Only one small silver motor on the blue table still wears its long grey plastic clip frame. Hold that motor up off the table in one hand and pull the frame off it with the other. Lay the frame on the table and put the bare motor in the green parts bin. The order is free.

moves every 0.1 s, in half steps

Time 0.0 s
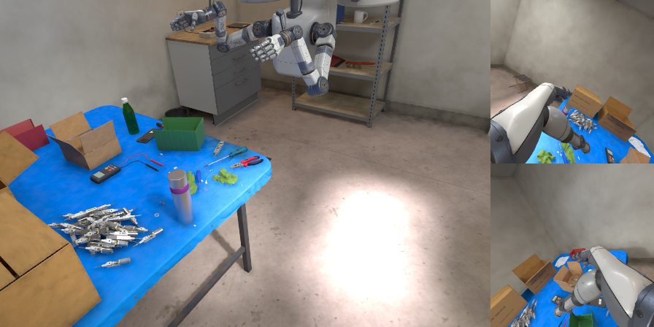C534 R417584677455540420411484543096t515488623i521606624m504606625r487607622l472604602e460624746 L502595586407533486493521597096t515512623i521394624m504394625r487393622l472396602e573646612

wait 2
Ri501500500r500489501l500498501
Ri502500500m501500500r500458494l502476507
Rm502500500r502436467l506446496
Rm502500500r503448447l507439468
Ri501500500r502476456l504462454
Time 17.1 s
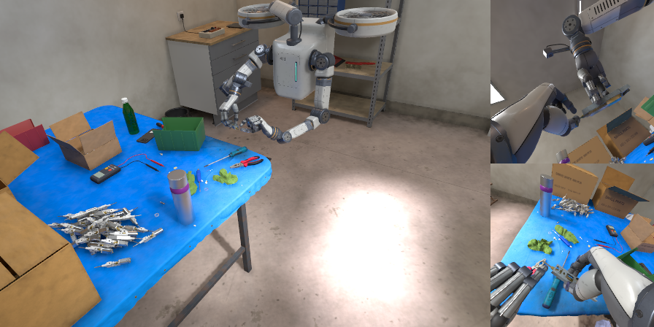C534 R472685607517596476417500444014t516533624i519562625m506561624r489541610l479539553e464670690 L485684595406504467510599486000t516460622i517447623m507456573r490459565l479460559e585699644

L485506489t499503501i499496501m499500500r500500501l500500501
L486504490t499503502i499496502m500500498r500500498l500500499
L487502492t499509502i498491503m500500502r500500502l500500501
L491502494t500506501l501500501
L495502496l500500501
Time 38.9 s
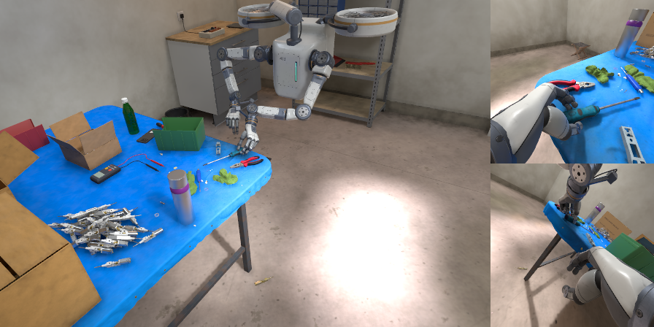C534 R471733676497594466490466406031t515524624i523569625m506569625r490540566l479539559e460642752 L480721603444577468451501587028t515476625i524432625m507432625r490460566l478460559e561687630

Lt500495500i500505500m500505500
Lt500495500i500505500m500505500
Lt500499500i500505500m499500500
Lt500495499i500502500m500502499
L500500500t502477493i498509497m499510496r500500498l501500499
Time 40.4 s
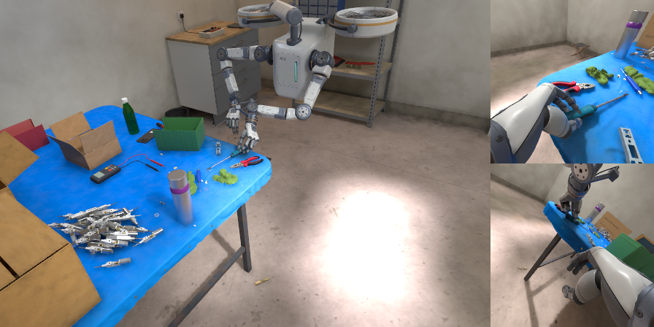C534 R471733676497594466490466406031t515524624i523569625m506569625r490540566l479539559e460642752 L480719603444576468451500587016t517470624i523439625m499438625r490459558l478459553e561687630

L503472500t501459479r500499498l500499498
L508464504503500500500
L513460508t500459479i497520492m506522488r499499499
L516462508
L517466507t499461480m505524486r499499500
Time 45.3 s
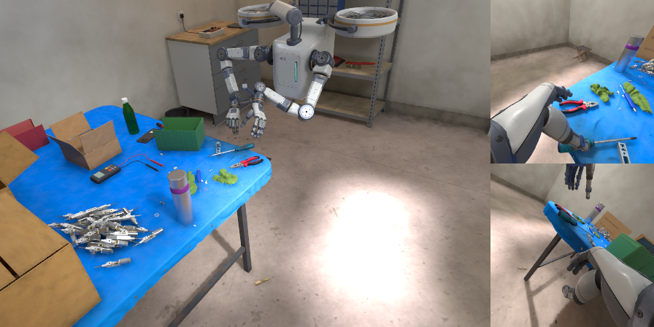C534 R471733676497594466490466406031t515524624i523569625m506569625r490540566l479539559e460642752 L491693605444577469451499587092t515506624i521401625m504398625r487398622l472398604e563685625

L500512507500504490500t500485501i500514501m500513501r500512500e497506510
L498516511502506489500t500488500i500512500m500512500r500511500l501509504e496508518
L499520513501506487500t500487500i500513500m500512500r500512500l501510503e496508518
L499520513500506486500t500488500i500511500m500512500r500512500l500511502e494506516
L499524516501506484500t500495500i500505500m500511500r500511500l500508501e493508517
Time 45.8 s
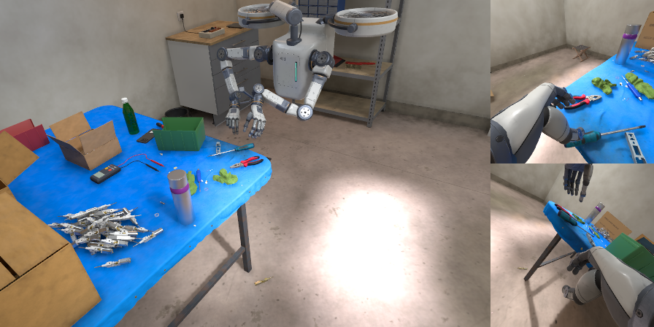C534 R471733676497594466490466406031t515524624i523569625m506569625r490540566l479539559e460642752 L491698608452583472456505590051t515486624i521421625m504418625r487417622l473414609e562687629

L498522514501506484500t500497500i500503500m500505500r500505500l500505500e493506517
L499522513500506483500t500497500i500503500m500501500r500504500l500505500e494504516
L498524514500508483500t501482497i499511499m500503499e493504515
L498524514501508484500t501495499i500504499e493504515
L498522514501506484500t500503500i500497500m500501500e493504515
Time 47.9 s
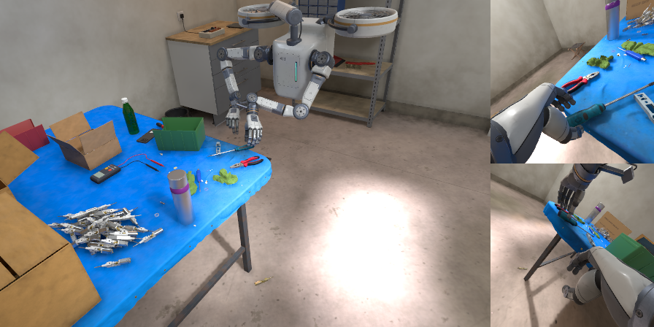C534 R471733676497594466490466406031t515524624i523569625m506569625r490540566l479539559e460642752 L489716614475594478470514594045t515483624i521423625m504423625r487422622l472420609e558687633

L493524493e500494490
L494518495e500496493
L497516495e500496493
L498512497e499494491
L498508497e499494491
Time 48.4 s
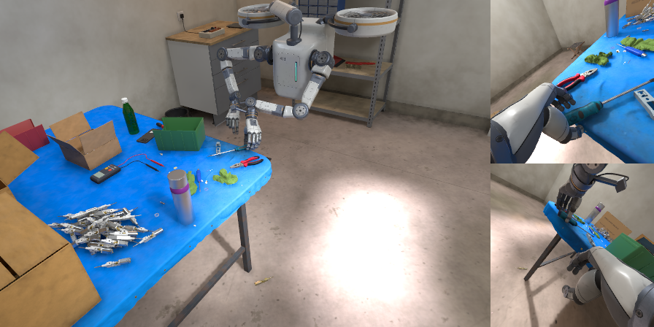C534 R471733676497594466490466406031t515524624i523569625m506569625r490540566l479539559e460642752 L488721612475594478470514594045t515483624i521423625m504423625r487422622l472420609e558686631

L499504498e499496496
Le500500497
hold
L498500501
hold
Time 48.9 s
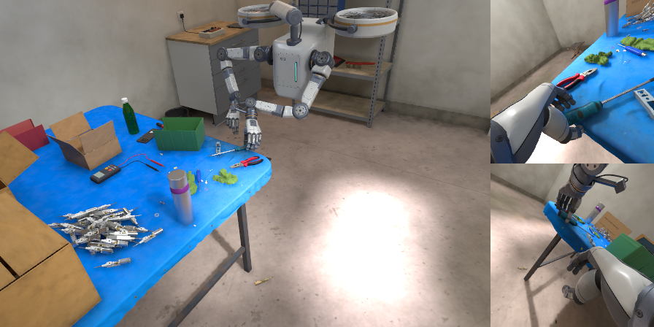C534 R471733676497594466490466406031t515524624i523569625m506569625r490540566l479539559e460642752 L488721612475594478470514594045t515483624i521423625m504423625r487422622l472420609e558686630

hold
Lt500495500i500505500m500505500r500505500l500505500
hold
Li500505500m500505500r500505500l500505500
Lt500496500i500505500m500505500r500505500l500505500
Li500505500m500505500r500505500l500505500
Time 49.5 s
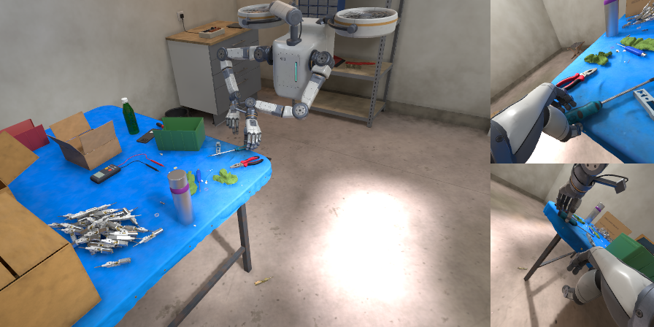C534 R471733676497594466490466406031t515524624i523569625m506569625r490540566l479539559e460642752 L488721612475594478470514594034t515478624i521429625m504429625r487428622l472426609e557686630

Lt500497500i500505500m500505500r500505500l500505500
Lt500496500i500505500m500505500r500505500l500505500
Lt500496500i500505500m500505500r500505500l500505500
Lt500496500i500505500m500505500r500505500l500505500
Lt500501500i500500499m500505500r500506500l500505500
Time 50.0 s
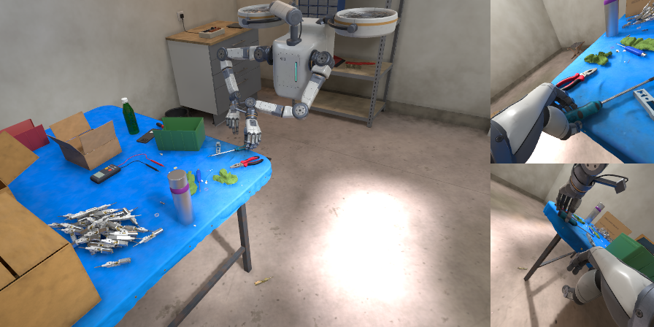C534 R471733676497594466490466406031t515524624i523569625m506569625r490540566l479539559e460642752 L488721612475594478470514594024t515475625i521435626m504436626r487436622l472434609e557686630

Lt500494499i500503499m500501499l500504500
Lt501484496i500507498m500502499r500503500
Lt502475492i499512497m500503498r500503499
Lt502475492i499513496m500505498r500504499
Lt501475492i499514496m500507498r501505498l501502500
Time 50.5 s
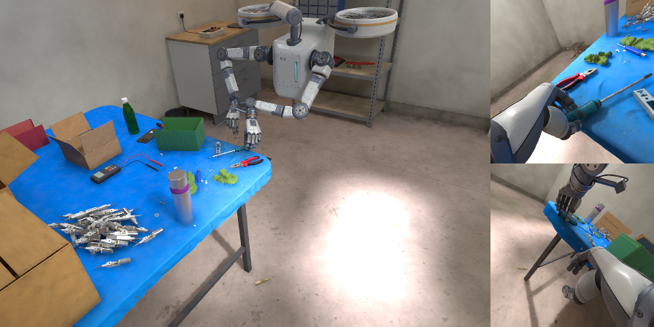C534 R471733676497594466490466406031t515524624i523569625m506569625r490540566l479539559e460642752 L488721612475594478470514594021t516472624i521435625m504437625r487439622l472438609e557686630

Lt501476492i500515495
hold
Lt500476492r500504499
hold
hold
L497494500
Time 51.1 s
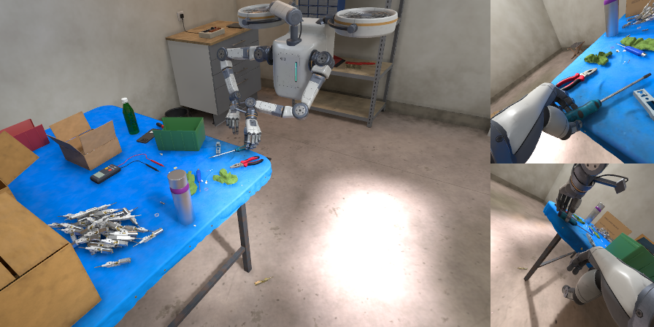C534 R471733676497594466490466406031t515524624i523569625m506569625r490540566l479539559e460642752 L488721612475594478470514594021t516473624i521436625m504438625r487439622l473440609e557686630

L493486497e492488489
L488478496500500503500e486478480
L487474495e483474480
L487472495e484476484
L488474496e484478487
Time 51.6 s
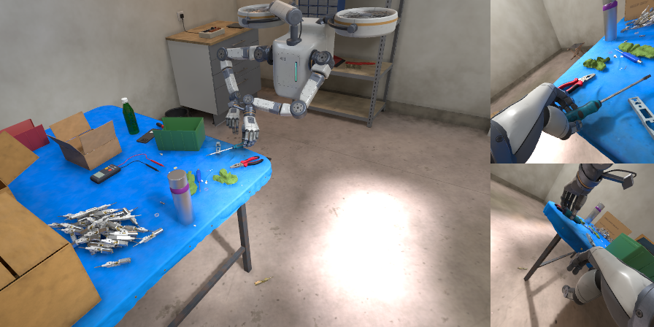C534 R471733676497594466490466406031t515524624i523569625m506569625r490540566l479539559e460642752 L485715611474594478470514594021t516473624i521436625m504438625r487439622l473440609e554680627

L490480497e487482489
L493486497e491486491
L496490498
L497496500
hold
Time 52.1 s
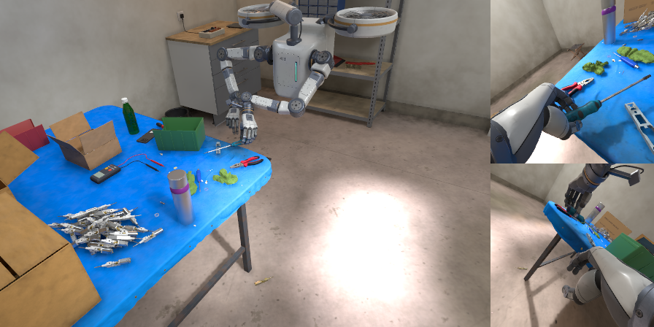C534 R471733676497594466490466406031t515524624i523569625m506569625r490540566l479539559e460642752 L483712611474594478470514594021t516473624i521436625m504438625r487439622l473440609e552677625

Lt499475492i499514496m501505498
hold
hold
L520496491500508500500
L541494481498516501500
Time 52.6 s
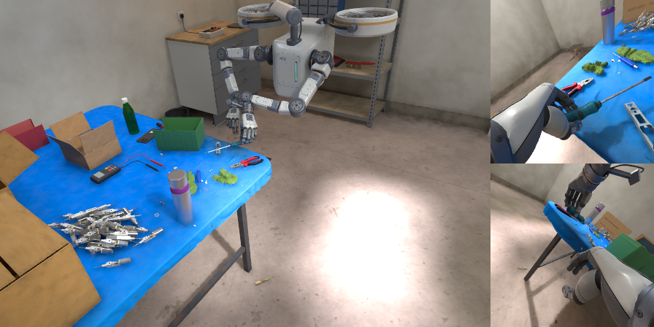C534 R471733676497594466490466406031t515524624i523569625m506569625r490540566l479539559e460642752 L484712610473594479472514595021t515473624i521436626m504438625r487439622l473440609e554678623

L559492473498520501500
L568490469500526500500e592502442
L576490466500530500500e608492441
L579490466501530502500e615484448
L580492475501530502500e619478460
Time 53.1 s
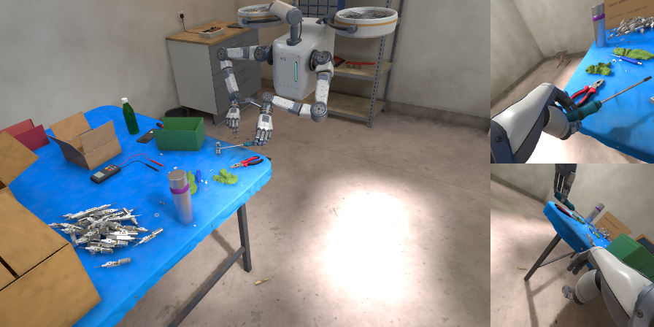C534 R471733676497594466490466406031t515524624i523569625m506569625r490540566l479539559e460642752 L503709602468594486496514599021t515473624i521436626m504437625r487439622l473440609e580677609

L576494483500530500500
L575500491500530500500
L577502497500532500500
L574502501500532500500
L574502501500530500500
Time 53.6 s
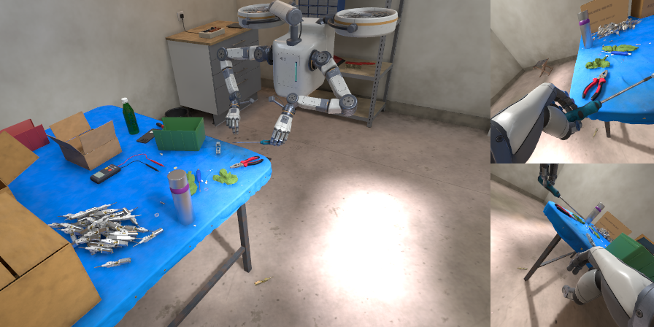C534 R471733676497594466490466406031t515524624i523569625m506569625r490540566l479539559e460642752 L523709600465593496525514596021t515473624i521436626m504437625r487439622l473440609e612667605

L576504503500530500500
L576508503499530498500
L571526504499526498500
L567546504499520498500
L550564504500510497500
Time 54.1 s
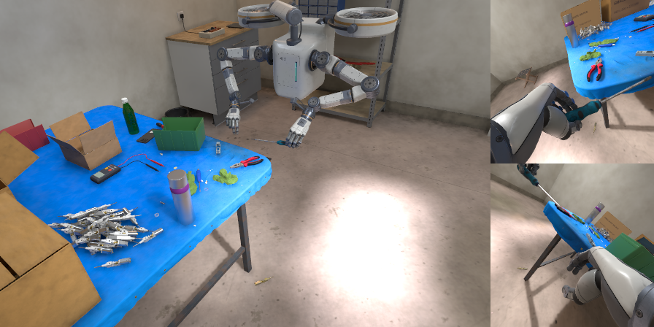C534 R471733676497594466490466406031t515524624i523569625m506569625r490540566l479539559e460642752 L543714601466594503548515586021t515473624i521436626m504437625r487439622l473440609e635650612

L535578505499500496500t498476492i500514495m500505498r501505498
L526586506499496496500
L523586505499494496500e487536502
L522578504498494497500
L520568503498494497500
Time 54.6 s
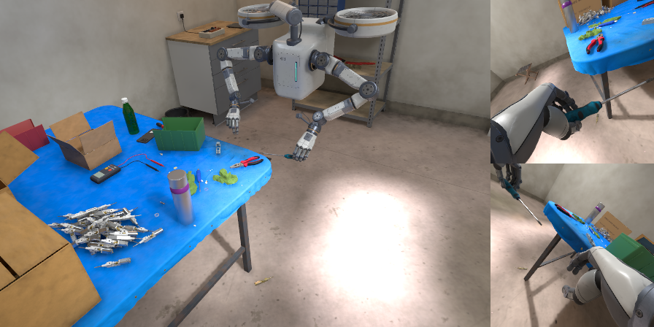C534 R471733676497594466490466406031t515524624i523569625m506569625r490540566l479539559e460642752 L551736602469595502547514587021t514473624i521437625m504438625r487439622l473440609e634658614

L515556504499496496500
L511540502
L506520501500498500500
L503506500
hold
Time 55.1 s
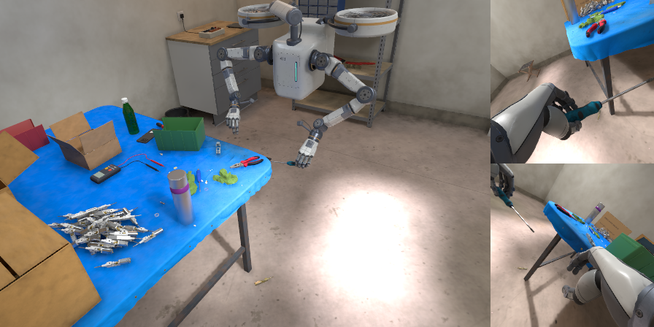C534 R471733676497594466490466406031t515524624i523569625m506569625r490540566l479539559e460642752 L554746603471596500545513589021t514473624i521437625m504438625r487439622l473440609e632663615

hold
Lt500476492r501504498
R500504500 L500502500
R500510500e500510500 L500508500e499508498
R500516500e500516500 L500516500e499516498
R500522500e500522500 L500522500t501475492r500503499e499522498
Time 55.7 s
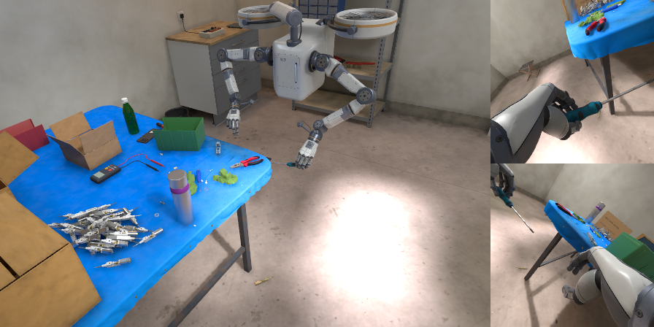C534 R471735676497594466490466406031t515524624i523569625m506569625r490540566l479539559e460644752 L554748603471596500545513589021t514473624i521437625m504437625r488439622l473440609e632665615

R500528500e500528500 L500526500e500528500
R500534500e500536500 L500532500e500536500
R500540500e500540500 L500540500e500542500
R500546500e500544500 L500546500e498544501
R500550500e502550499 L500550500e497546502
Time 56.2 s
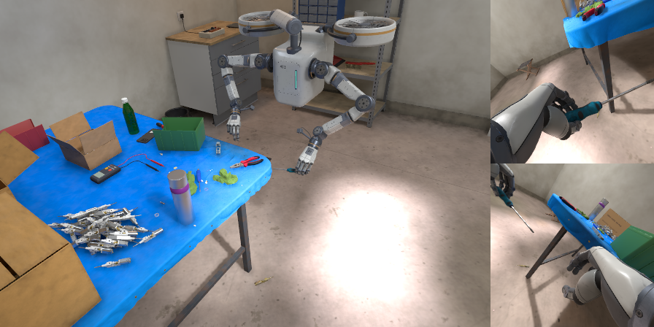C534 R471745676497594466490466406031t515524624i523569625m506569625r490540566l479539559e460654752 L554758603471596500545513589021t515473624i521437625m504437625r488438622l473440609e632675615

R500548500e502548499 L500546500e498544501
R500544500e500544500 L500544500e500544500
R500542500e500542500 L500542500e500544500
R500542500e500542500 L500542500e500542500
R500540500e500540500 L500540500e500540500
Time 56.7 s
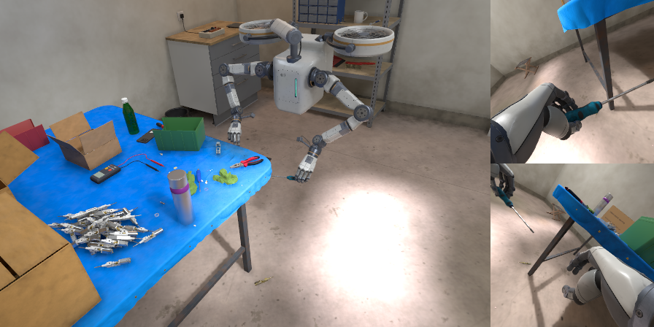C534 R471758676497594466490466406031t515524624i523569625m506569625r490540566l479539559e460667751 L554771603471596500545513589021t515473624i521437625m504437625r488438622l473440609e632687615

R500538500e500538500 L500536500e500538500
R500540500e500540500 L500540500e500540500
R500538500e500538500 L500538500e500540500
R500540500e500540500 L500540500e500540500
R498542501e500540500 L500540500e500540500
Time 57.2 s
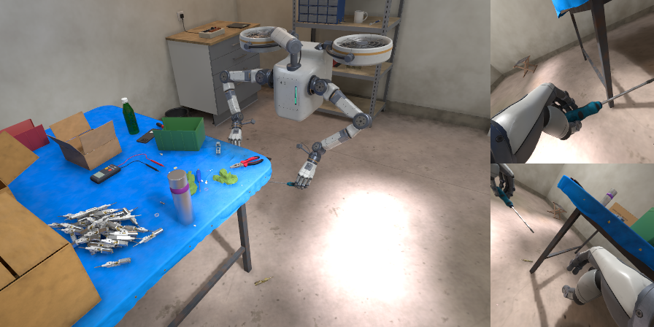C534 R471769676497594466490466406031t515524624i523569625m506569625r490540566l479539559e460678751 L554782603471596500545513589021t515473624i521437625m504437625r488438622l473440609e632698615

R500540500e500540500 L501538502e500538500
R500538500e500538500 L500538500e500538500
R500538500e500538500 L500538500e500538500
R500538500e500538500 L500538500t502475492e500540500
R500540500e500540500 L500538500e500540500
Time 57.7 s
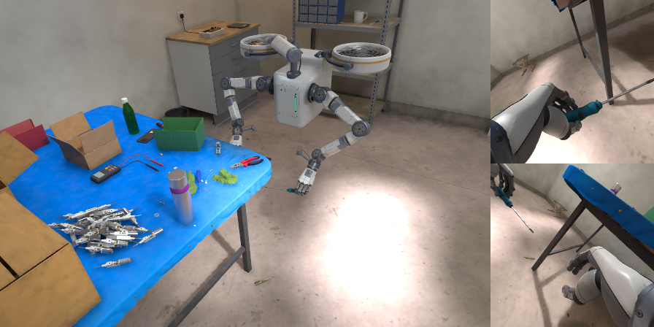C534 R471780676497594466490466406031t515524624i523569625m506569625r490540566l479539559e460688751 L554792603471596500545513589021t515473624i521437625m504437625r488438622l473440609e632709615

R500540500e500540500 L500538500e500540500
R500540500e500540500 L500538500e500540500
R500538500e500538500 L500538500e500540500
R500540500e500540500 L502542499e500540500
R500540500e500542500 L500542500e500540500
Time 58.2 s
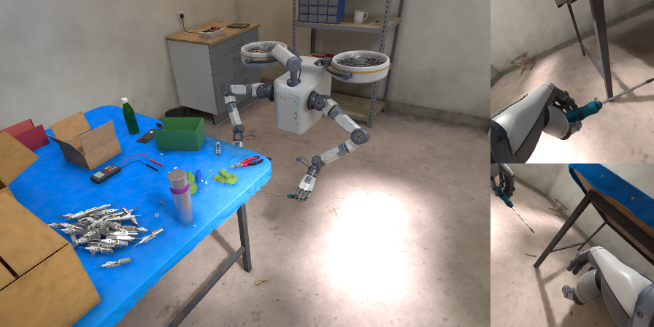C534 R471791676497594466490466406031t515524624i523569625m506569625r490540566l479539559e460699751 L554803603471596500545513589021t515473624i521437625m504437625r488438622l473440609e632720615

R500540500e500540500 L500540500e500540500
R500538500e500538500 L500536500e500538500
R500538500e500538500 L500536500e500538500
R500542500e500540500 L500540500e500540500
R500540500e500540500 L500538500e500540500
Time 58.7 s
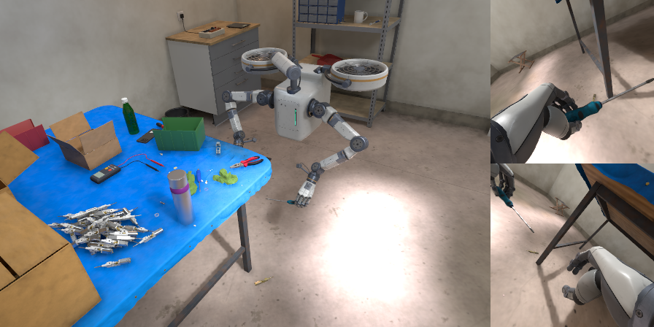C534 R471802676497594466490466406031t515524624i523569625m506569625r490540566l479539559e460710751 L554814603471596500545513589021t515473624i521437625m504437625r488438622l473440609e632731615

R500538500e500540500 L500540500e500540500
R500540500e500540500 L500540500e500542500
R500540500e500540500 L500540500e500540500
R500540500e500540500 L500538500e500538500
R500538500e500538500 L500538500e500538500
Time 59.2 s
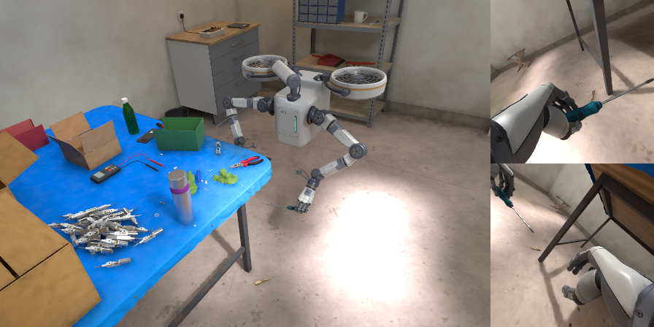C534 R471813676497594466490466406031t515524624i523569625m506569625r490540566l479539559e460721751 L554825603471596500545513589021t515473624i521437625m504437625r488438622l473440609e632742615

R500538500e500538500 L500538500e500538500
R500540500e500540500 L500540500e500540500
R500540500e500540500 L500540500e500540500
R500540500e500540500 L500538500t503475492i499514495r500503499e500540500
R500538500e500538500 L500538500e500538500
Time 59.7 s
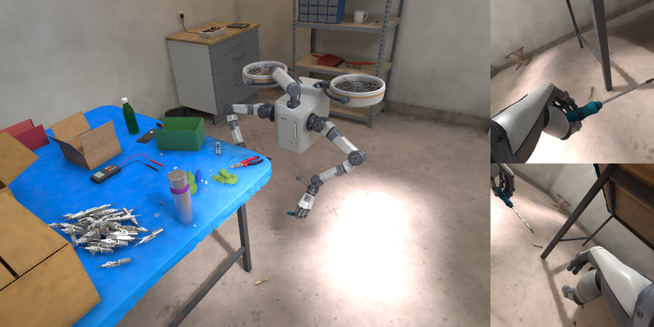C534 R471823676497594466490466406031t515524624i523569625m506569625r490540566l479539559e460732751 L554836603471596500545513589021t515473624i521437625m504437625r488438622l473440609e632752615

R498538501e500538500 L500536500e500538500
R500536500e500536500 L500534500e502538499
R500530500e500532503 L500528500e503534498
R500522500e500524503 L500522500e502526499
R501516502 L500516500e500516500
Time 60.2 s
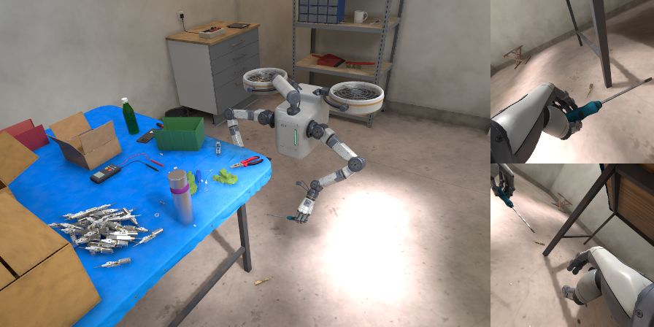C534 R471832676497594466490466406031t515524624i523569625m506569625r490540566l479539559e460741752 L554844603471596500545513588021t516473624i521437625m504437625r487439621l473440609e632762615

R500508500 Le498510501
hold
R500502500 L500502500
hold
hold
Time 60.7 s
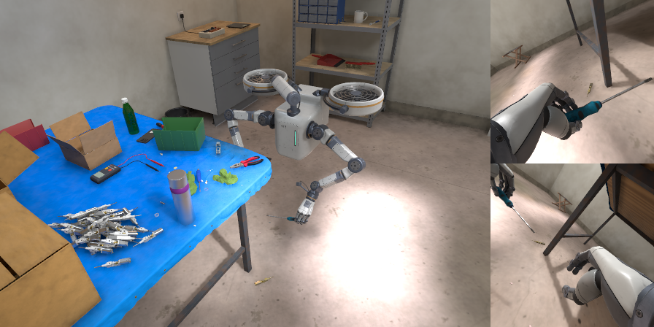C534 R471833676497594466490466406031t515524624i523569625m506569625r490540566l479539559e460742752 L554846603471596500545513589021t516473624i521436625m504437625r487439621l473440609e632763615

hold
R500504500 L500502500
R500512500e500512500 L500510500e499512498
R500526500e500526500 L500526500e499526498
R500538500e500540500 L500538500e500538500
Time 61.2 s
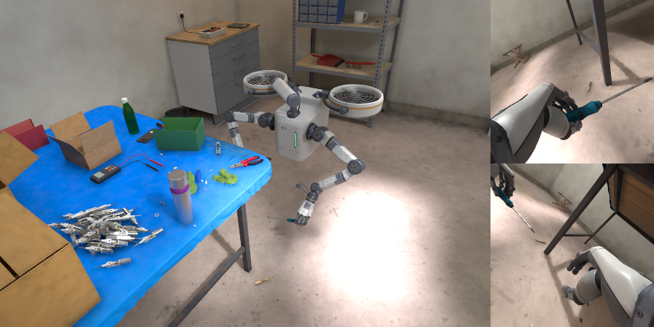C534 R471837676497594466490466406031t515524624i523569625m506569625r490540566l479539559e460745752 L554850603471596500545513589021t516473624i521436625m504437625r487439621l473440609e632766615

R500550500e500548497 L500548500e498546501
R500554500e500552497 L500552500e497550502
R499548498e502548499 L500548500e498546501
R500542500e500542500 L500542500e500542500
R500542500e500542500 L500542500e500544500
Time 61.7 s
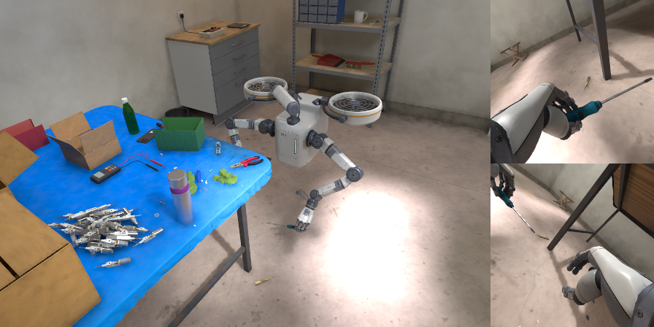C534 R471850676497594466490466406031t515524624i523569625m506569625r490540566l479539559e460758751 L554863603471596500545513589021t516473624i521436625m504437625r487439621l473440609e632778615

R500540500e500542500 L500540500e500542500
R500542500e500542500 L500540500e500542500
R500544500e500544500 L500544500e500544500
R500538500e501538502 L500538500e502540499
R500524500e500526503 L500526500e503530498
